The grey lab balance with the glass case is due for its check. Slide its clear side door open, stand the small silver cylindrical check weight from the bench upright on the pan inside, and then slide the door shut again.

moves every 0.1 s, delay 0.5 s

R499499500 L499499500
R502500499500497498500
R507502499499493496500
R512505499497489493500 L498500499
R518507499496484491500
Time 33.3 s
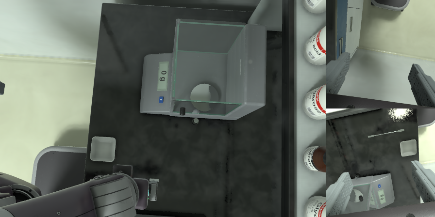C581 R482666235499600500400499506094e427570220 L390682293500600501400500506094e352582253

R522509500495480489500
R524509501495478488500
R525509502495477487500
R525509502495476487500
R524510503495476488500
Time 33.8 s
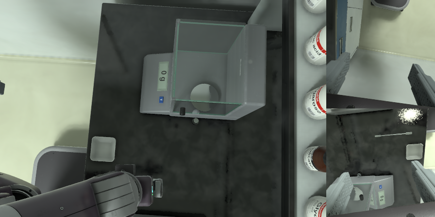C581 R486668235506600497400506494094e428570221 L390682293500600501400500506094e352582253

R524510504496476489500
R524510505496476488500
R523511505496475488500
R522510507496475489500
R521510509497475489500
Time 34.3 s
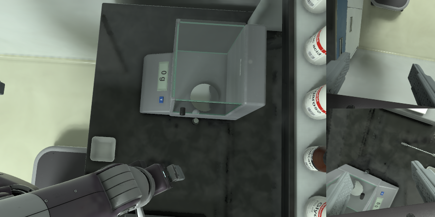C581 R501674236530595496417524449094e436571223 L389682293500600501400500506094e352582253

R518511510498475489500
R516511511498475489500
R515511511499476489500e506523496 Le500499500
R513512512499476488500e508523496 Le501499500
R511512513500476488500e513522496 Le501499500
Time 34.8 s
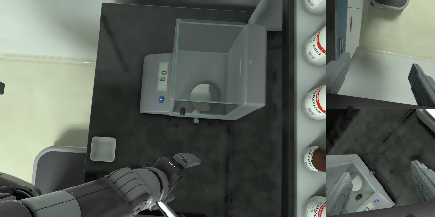C581 R513680239546589506450532420094e443574225 L390682293500600501400500506094e352582253

R510512514501476488500e517521495 Le501498500
R507513515502475488500
R504514515503476488500
R502513515504476487500
R500513515505477487500
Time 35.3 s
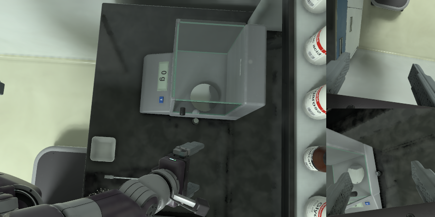C581 R521687246555579527497535406094e448585223 L389682293500600501400500506094e352581253

R497513514506477487500
R495512514507478486500
R493511513509479485500
R490511512509479485500
R489510511509480484500
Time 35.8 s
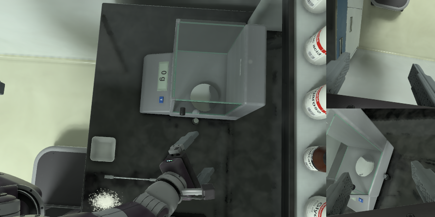C581 R525695254552565555545534417094e458596221 L390682293500600501400500506094e352581253

R488508510510481484500
R487507508510482484500
R487507507509483484500
R488505506508485486500
R489504504507488488500
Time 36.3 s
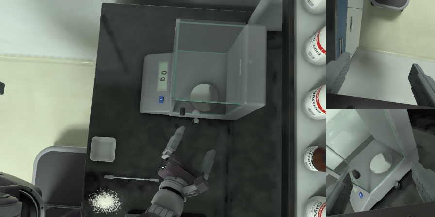C581 R522701262539543581580527447094e470612216 L390682293500600501400500506094e352581253

R491502502505491490500
R493501502504494493500
R496500501503496496500
R498500500
hold
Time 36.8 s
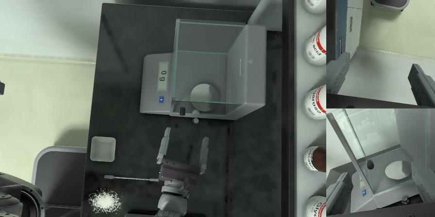C581 R516705266520520596597508478094e478629212 L390682293500600501400500506094e352581253

hold
hold
hold
R498498500
hold
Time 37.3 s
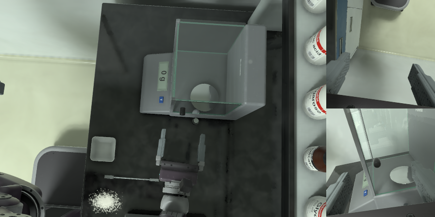C581 R514706267513514598599500487094e480635212 L390682293500600501400500506094e352581253

hold
R499499501500500499460
R499500508500500499460
R499502515500500500460
R498504519500500500476
R498504519
R498504519
R500504518
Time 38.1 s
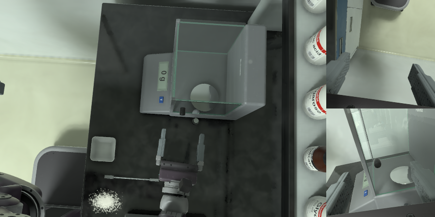C581 R514706267513514598599500487061e480635213 L390682293500600501400500506094e352581253

R506503516
R515502512
R526501506
R534500500
R538499497
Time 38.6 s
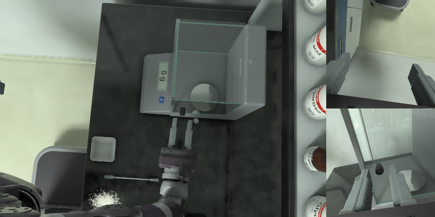C581 R514708277513514598599500487030e480637218 L390682293500600501400500506094e352581253

R536499497
R528499498
R519499498
R513499498
R510499498
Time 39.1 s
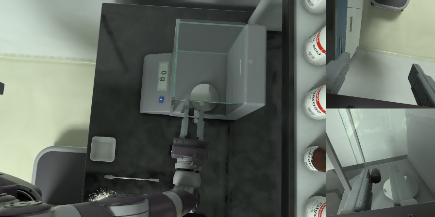C581 R526710282512513598599500488030e485644222 L389682293500600501400500506094e352581253

R508499499
R507499499500500500500
R505499499
hold
hold
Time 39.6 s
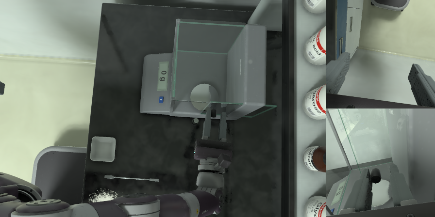C581 R538710281512513598599500487030e488648221 L389682293500600501400500506094e352581253

hold
R496499490
R489501481
R483513479500500500500
R480526484500498500500
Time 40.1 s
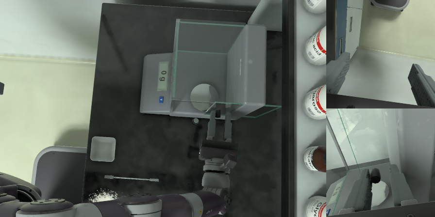C581 R541710281512514598599500488031e489650221 L389682293500600501400500506094e352581253

R480538494500497500500
R482543503500497500500
R484542507500497500500
R486537507
R489528505499499500500
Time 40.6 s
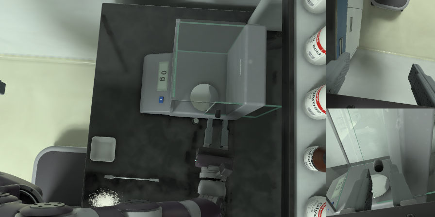C581 R538712275512514598599500487030e488650217 L390682293500600501400500506094e352581253

R492519503499499500500
R495509501
R497502500
hold
hold
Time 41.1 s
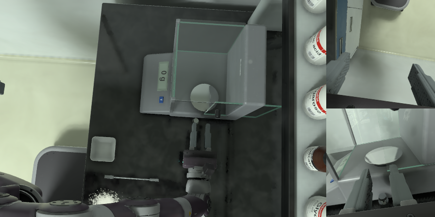C581 R529733276507513599600500493030e487668218 L390682293500600501400500506094e352581253

R500506503
R500513506
R500517508
R500516508500500499500
R500512507
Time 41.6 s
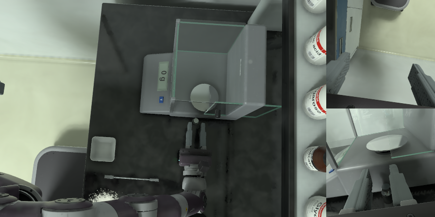C581 R527739276506514599600500494030e486673218 L389682293500600501400500506094e352581253

R499507506500500500500
R499503504
hold
hold
hold
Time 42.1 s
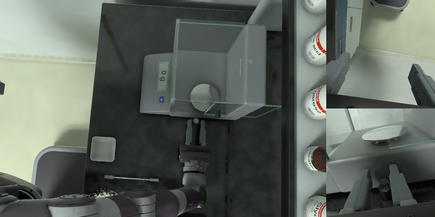C581 R528745280506514599600500494030e485681220 L390682293500600501400500506094e352581253

R499498499500500500470
hold
hold
hold
hold
hold
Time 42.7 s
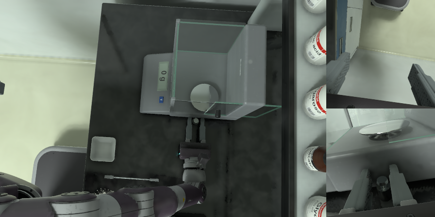C581 R528748282506514599600500494030e484684221 L390682293500600501400500506094e352581253

R498493497
R498483493500501500500
R495470490500505500500
R490459489501510499500
R486454490501513499500
R485456490501513500500
R486463492501511500500
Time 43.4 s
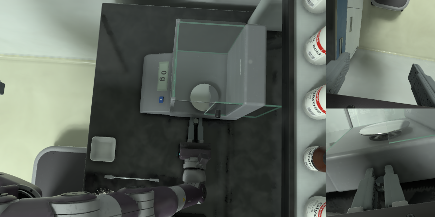C581 R528747281506514599600500494016e485683221 L390682293500600501400500506094e352581253

R490472494501509500500
R494482496501506500500
hold
hold
hold
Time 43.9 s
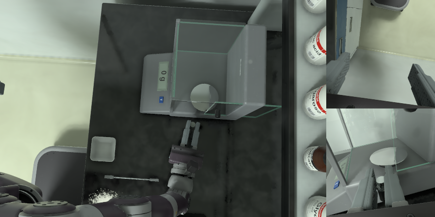C581 R523728276524514596597500476016e483656219 L389682293500600501400500506094e352581253

hold
R502498510
R506498521
R508498527
R509499527
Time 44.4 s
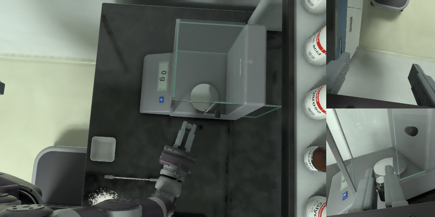C581 R520720274533514593594500467016e480647219 L390682293500600501400500506094e352581253

R509500527
R508499527
R507499524
R505499520
R505499517
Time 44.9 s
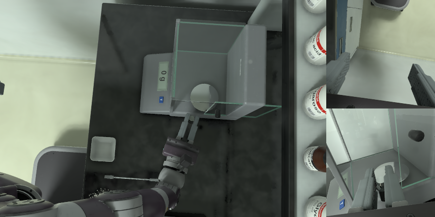C581 R523720281533513594594500467016e480648224 L389682293500600501400500506094e352581253

R504499514 L499499499
R503501510
R501502507
hold
R499499500
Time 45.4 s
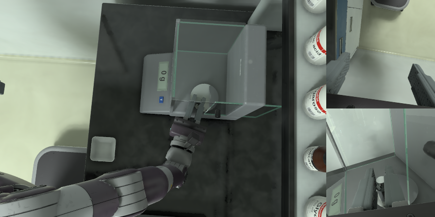C581 R528721295533514593594500467016e481650233 L390682293500600501400500506094e352581253

hold
R499498499
hold
hold
hold
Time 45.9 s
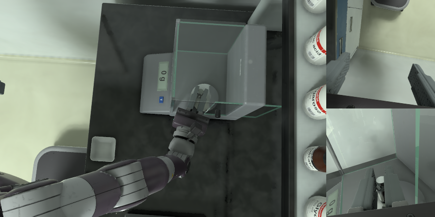C581 R529722300533514593594500467016e481652237 L390682293500600501400500506094e352581253

R499498498
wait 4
R499500499
R499501499
R499502499
R499501500
R498501500
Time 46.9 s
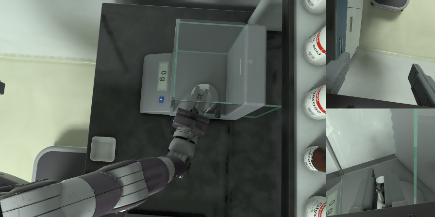C581 R529722300533514593594500467016e481652236 L390682293500600501400500506094e352581253

R498498499
hold
hold
hold
hold
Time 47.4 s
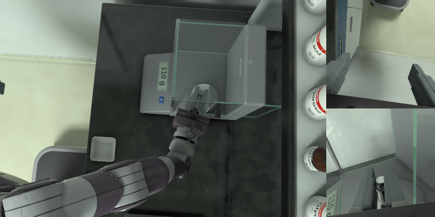C581 R530723300533514593594500467016e481654236 L390682293500600501400500506094e352581253

hold
R499499499500500500510
R499499499500500500507
hold
hold
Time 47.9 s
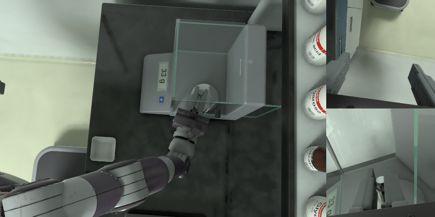C581 R529723300533514593594500467016e481653236 L390682293500600501400500506094e352581253

hold
hold
R498498496
R495497489
R492496479
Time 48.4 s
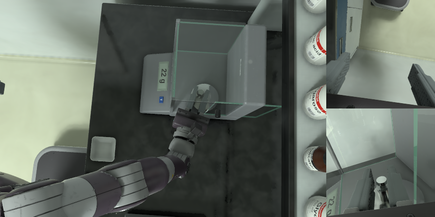C581 R529723300533514593594500467023e481653236 L390682293500600501400500506094e352581253

R489496470
R486497463
R485498459
R490496460500499500500
R500492464500498500500
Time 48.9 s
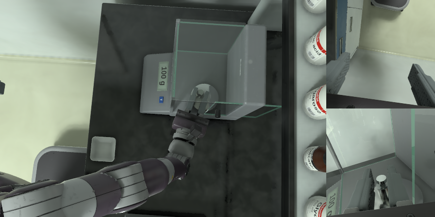C581 R528722297533514593594500467023e481652234 L390682293500600501400500506094e352581253

R514487473500497500500
R530482486500497500500
R538480495500497500500
R539480498500497500500
R534482498500498500500
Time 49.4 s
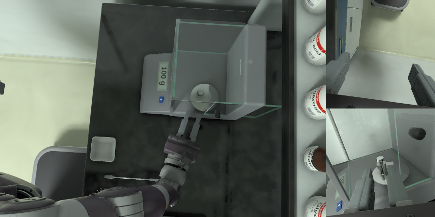C581 R523721278533514593594500467023e480648220 L390682293500600501400500506094e352581253

R525486499500498500500
R516490499
hold
hold
hold
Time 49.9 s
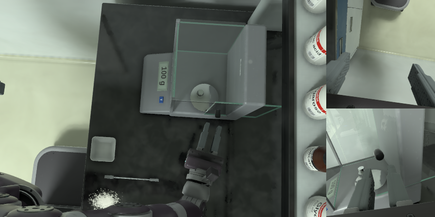C581 R540712272527514595596500472023e486647217 L390682293500600501400500506094e352581253

hold
hold
hold
hold
hold
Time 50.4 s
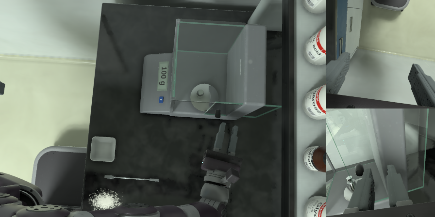C581 R546709272526514596597500474023e487648217 L390682293500600501400500506094e352581253

R501501510
R502502519
R497502520
R489500514
R478499508
R468499504
R462499503500500499500
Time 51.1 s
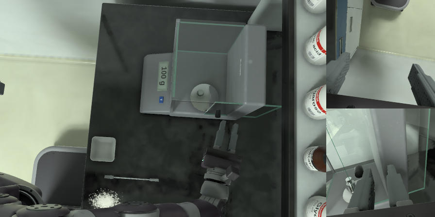C581 R547710275526514596597500474023e488648218 L390682292500600501400500506094e352581253

R460499503
R465499503
R473499503
R481499502
R486499502
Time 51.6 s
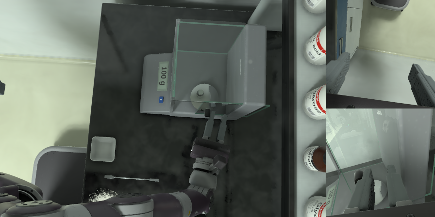C581 R537710280527514595596500473023e485645222 L390682292500600501400500506094e352581253

R489499502
R490499502
R493499501
hold
R499499497
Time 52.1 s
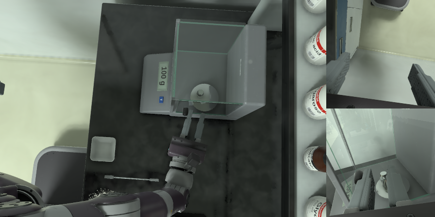C581 R524710281527514595596499473023e479640223 L390682292500600501400500506094e352581253

R503499491
R503499483
R502499478
R500499479
R499499484
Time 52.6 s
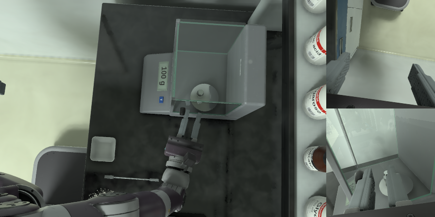C581 R522710281527514595596500473023e479639223 L390682293500600501400500506094e352581253

R499499492
hold
hold
hold
R495495492500500500540
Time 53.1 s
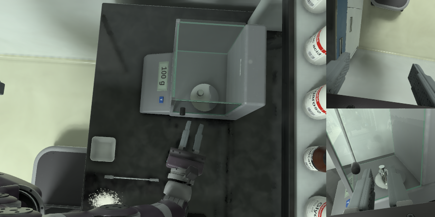C581 R523710272526514595596500473023e479640216 L390682292500600501400500506094e352581253

R492490483500500500540
R490487477500500500540
R490487476500500500540
R491489480500500500531
R493491485
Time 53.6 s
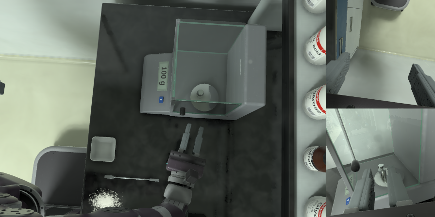C581 R523710271526514595596500474023e479640216 L390682293500600501400500506094e352581253

R496495492
hold
hold
hold
R498499500
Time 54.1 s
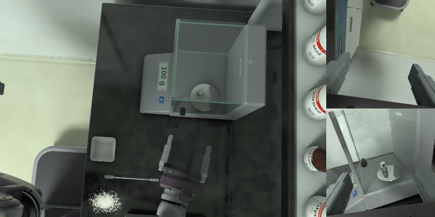C581 R518705260527514595596500473094e476634209 L389682292500600501400500506094e352581253

hold
hold
hold
hold
hold
hold
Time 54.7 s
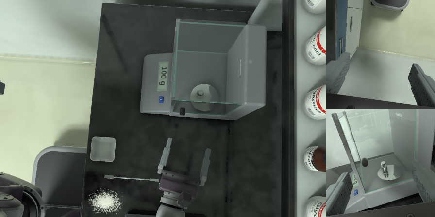C581 R518704259527514595596500473094e476633208 L390682293500600501400500506094e352581253

hold
hold
hold
hold
hold
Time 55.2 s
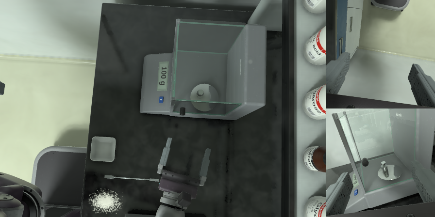C581 R518704259527514595596500473094e476633208 L390682293500600501400500506094e352581253

hold
hold
hold
hold
hold
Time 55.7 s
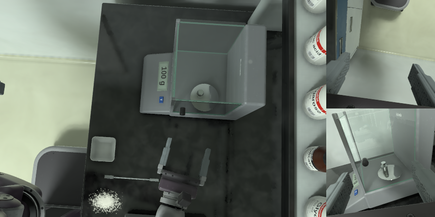C581 R518704259527514595596500473094e476633208 L390682293500600501400500506094e352581253

done
